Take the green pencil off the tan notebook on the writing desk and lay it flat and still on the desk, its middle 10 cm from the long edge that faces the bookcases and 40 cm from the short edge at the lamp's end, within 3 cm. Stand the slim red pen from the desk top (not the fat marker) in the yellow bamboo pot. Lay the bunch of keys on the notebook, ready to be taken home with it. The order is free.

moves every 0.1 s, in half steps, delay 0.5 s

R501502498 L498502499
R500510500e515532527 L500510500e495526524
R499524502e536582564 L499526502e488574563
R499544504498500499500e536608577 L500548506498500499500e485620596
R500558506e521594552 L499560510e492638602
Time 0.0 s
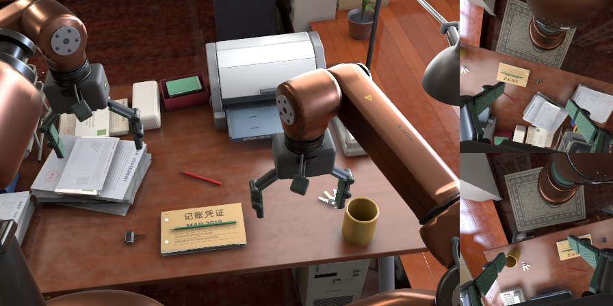C546 R521683387500600500400500490138e570643319 L426662412500600500400500490138e354616367

R502560501e505568520 L497558503e503634592
R502548492e500556506 L498544493e512614574
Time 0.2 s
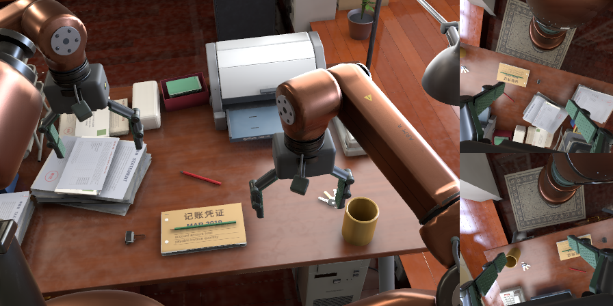C546 R521683387500600500400500490138e570644320 L426662411500600500400500490138e353617368

R501532490e501544504 L501530490e513572548
R502516492500500500500e504528507 L500514494e511530520
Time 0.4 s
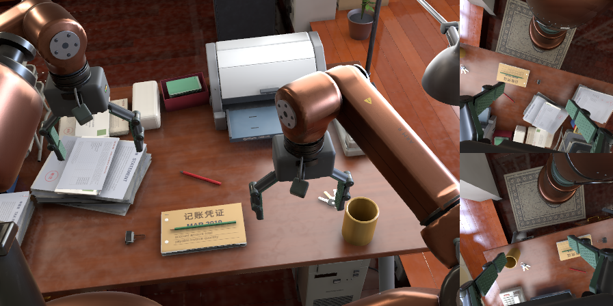C546 R520687388500600500400500490138e574654327 L427668412500600500400500490138e351627376

Re504512507 L500502494501500502500e508500502
hold
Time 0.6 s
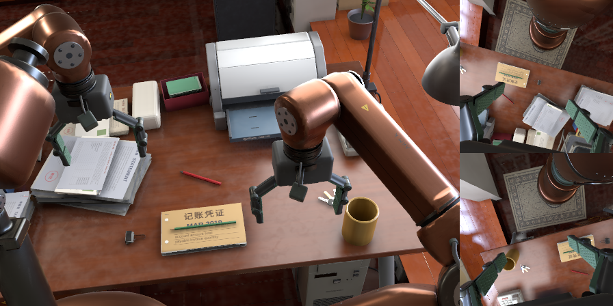C546 R520693388500600499400500490138e575660329 L426673413501600499400501490138e350640385

hold
R499506502 L499508504
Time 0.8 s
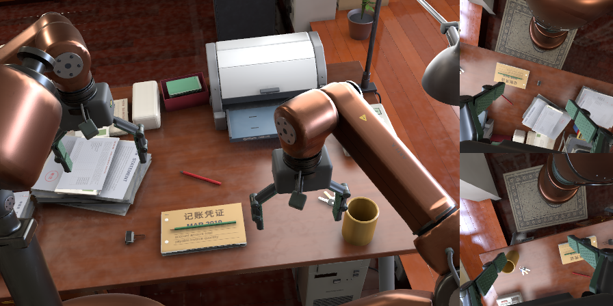C546 R520695388500600499400500490138e574664329 L426675412501600500400501490138e351649390

hold
R496506501502504501460 L491500495
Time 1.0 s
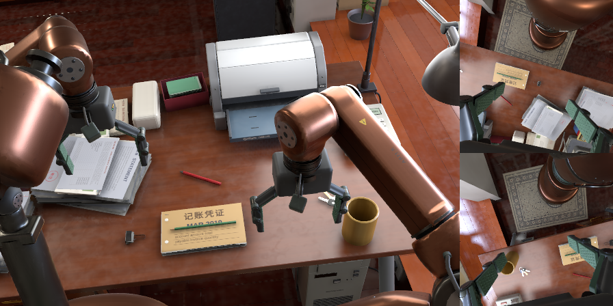C546 R521695387500600500400500490138e575665329 L426674411500600500400500490138e351650391

R487516511502512501460 L474502490e470486481
R475528522500522500460e502514551 L448504485e444474463
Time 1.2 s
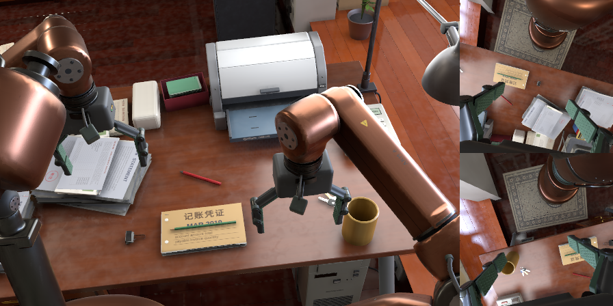C546 R521695387500600500400500490138e575665328 L426675412500600500400500490138e352650391

R460536532500530500460 L421502477e417462441
R452544536500538500460e509574634 L410500474e412460431
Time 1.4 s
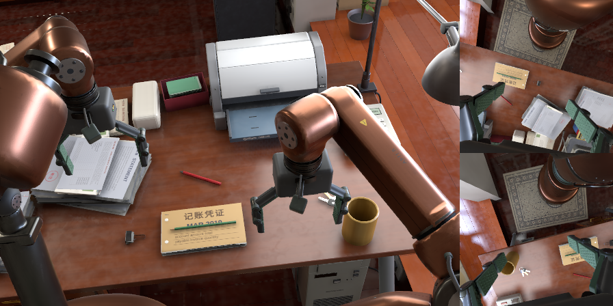C546 R521695387500600499400500490138e575666329 L426675412500600500400500490138e352650391

R449548541500542500460e504584647 L419500477e423468436
R448550543500544500460e491570633 L442502483e446476449
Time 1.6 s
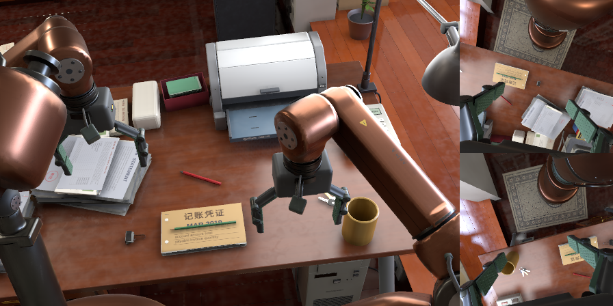C546 R520696388500600500400500493133e575666329 L425675411499600500400500490138e350649390

R447550545500544500460e480544607 L468502489498500499500e473486471
R446550545500544500460e475528588
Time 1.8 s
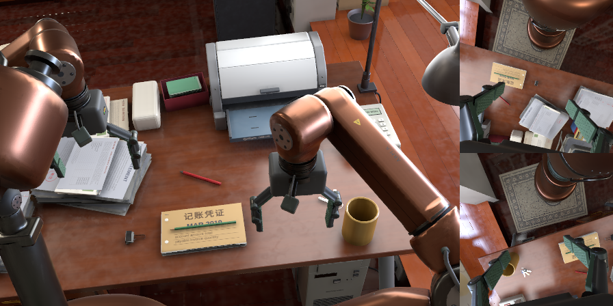C546 R517699391500600500400500502116e575668336 L419675409499600500400499490138e343647386

R445550547500544500460e473512573
R445552547500546500460 L500504500
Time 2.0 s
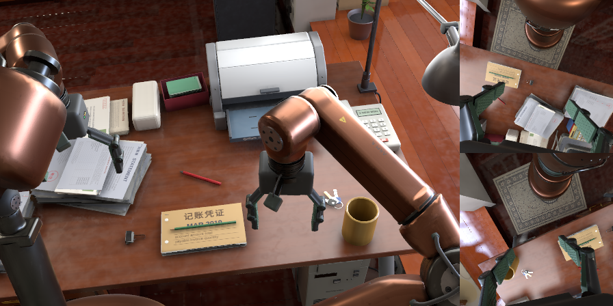C546 R512703394500600500401500515098e576675348 L411675407500600501400500490138e335644380

R443550546502546501467
R444550544502546501500e470510560
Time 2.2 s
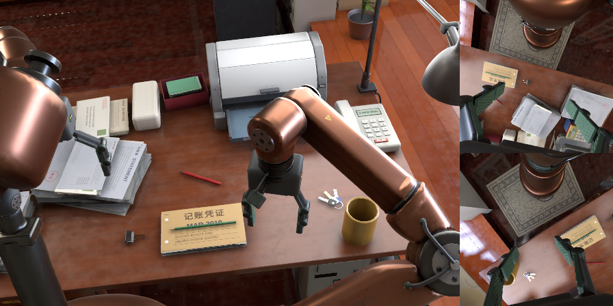C546 R507707398500600500404500528080e575680358 L407675406500600500400500490138e331642376

R445550547502546501500e468504555
R446550545502546501500e466502555
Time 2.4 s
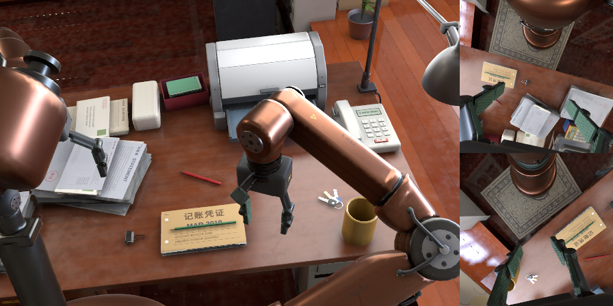C546 R503711402500600499409501541061e572682366 L407675406500600500400500490138e331642376

R446550545501546502500
R445550547501546502500
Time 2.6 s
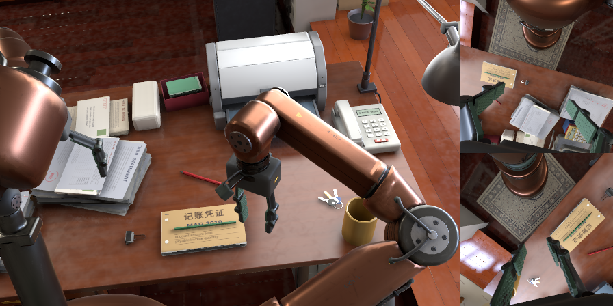C546 R496717408501600499418501557039e570684372 L407675406500600500401500490138e331642376

R446552545501546502500
R443552546502544501500
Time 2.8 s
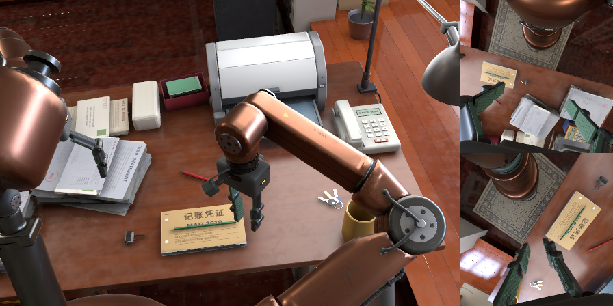C546 R491721412501600499427501568028e566684377 L407675406500600500400500490138e331642376

R443552546502544501500
R445550547502544501500
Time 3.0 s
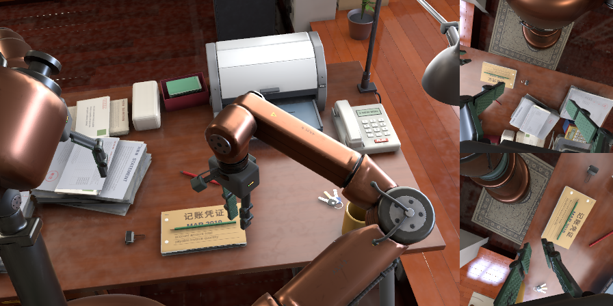C546 R487724415501600499434501576028e563686383 L407675406500600500401500490138e331642376

R446548545502546501500
R449546541502542501500
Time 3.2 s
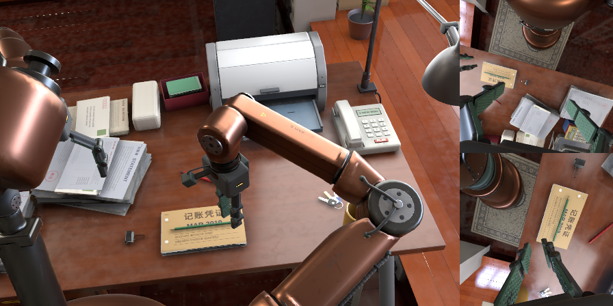C546 R481730420500600499449501586028e560688388 L407675406500600500400500490138e331642376

R457538535502536501500
R468530526502526501500
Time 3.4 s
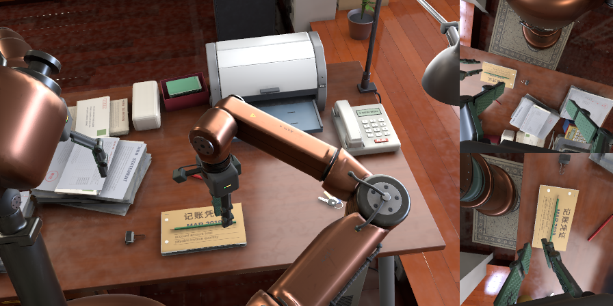C546 R477733423500600499458501591028e555690393 L407675406500600500400500490138e331642376

R484516514
R495508505502506501500
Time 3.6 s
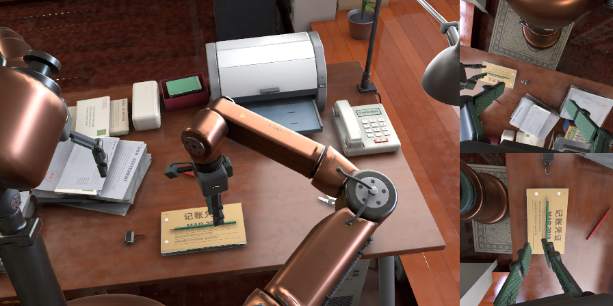C546 R471739429500600499475501597028e551693397 L407675406500600500400500490138e331642376

hold
hold
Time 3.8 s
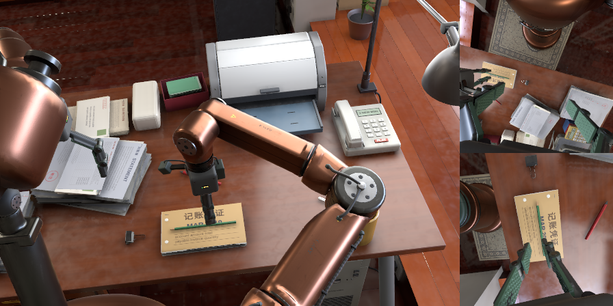C546 R468742431500600499484501599028e547694401 L407675406500600500400500490138e331642376

hold
hold
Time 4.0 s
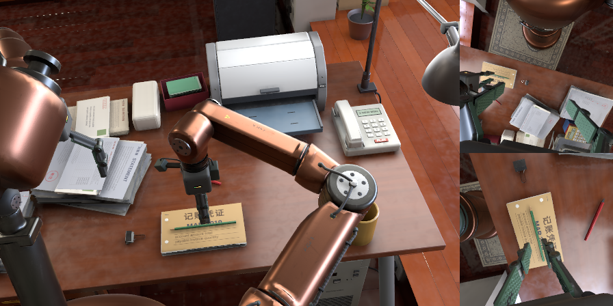C546 R466743433500600499489501599028e545695402 L407675406500600500400500490138e331642376

hold
hold
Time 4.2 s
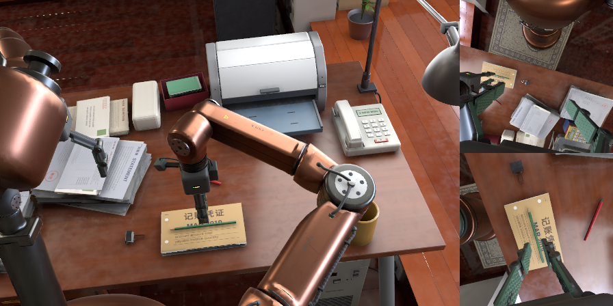C546 R466743433500600500490500600028e545695402 L407675406500600500400500490138e331642376

hold
R500518500 L499504498
R500532500
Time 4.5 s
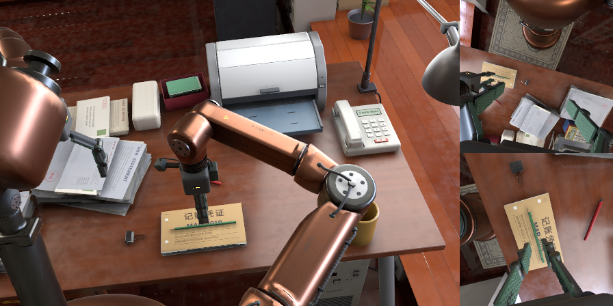C546 R466743433500600500490500600028e546695402 L407675406500600500401500490138e331642376

R500552500
R498558499 L500502500
R498554499
R498540499
R500522500
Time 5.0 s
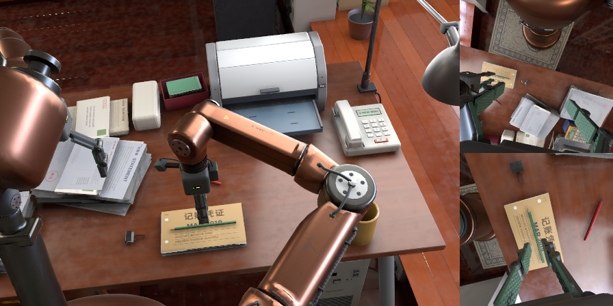C546 R466745433500600500490500600029e546696402 L407675406500600500401500490138e331642376

hold
hold
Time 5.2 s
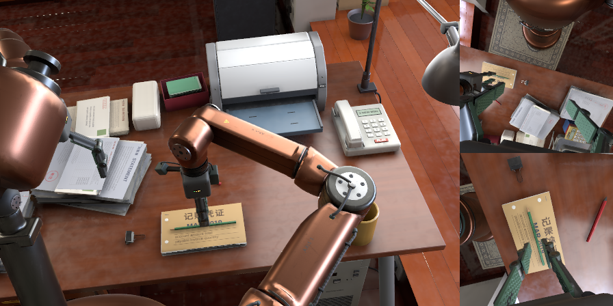C546 R466749433500600500490500600028e546699402 L407675406500600500401500490138e331643376

hold
R500508500500498500490
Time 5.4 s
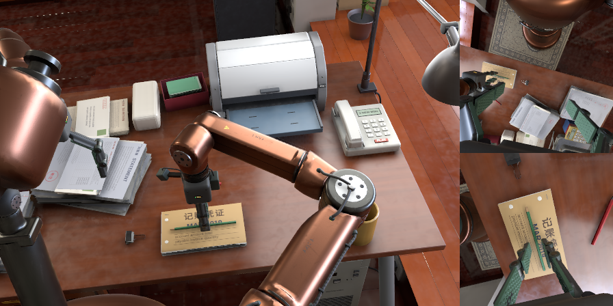C546 R466755433500600500490500600028e546701402 L407675406500600500401500490138e331643376

R500508500500498500490
R500510500500500500490
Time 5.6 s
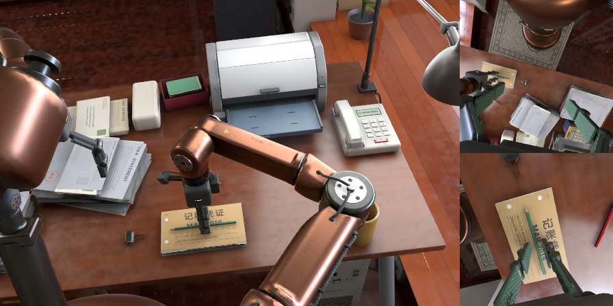C546 R466755433500600500490500600028e546701402 L407675406500600500401500490138e331642376

R502510501500500500474
hold
R502508501
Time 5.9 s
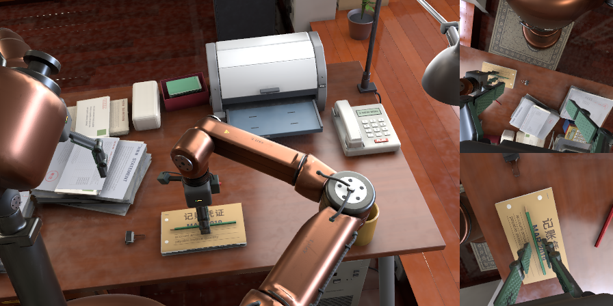C546 R466755433500600500490500599028e546701402 L407675406500600500401500490138e331642376

hold
hold
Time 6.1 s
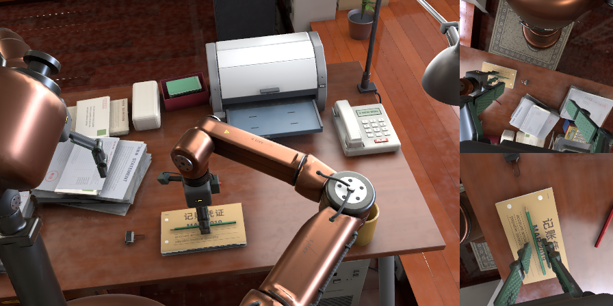C546 R466756433500600500489500599019e546701402 L407675406500600500400500490138e331642376

hold
hold
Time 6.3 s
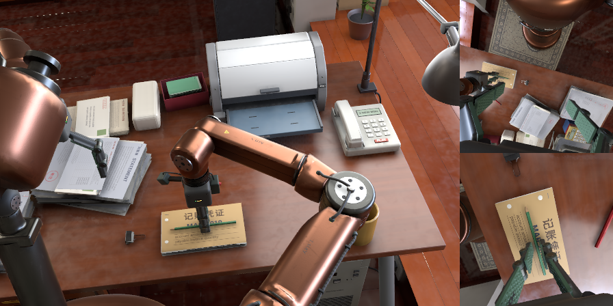C546 R466756433500600500489500599014e546701402 L407675406500600500400500490138e331643376

R501488498
R507470498
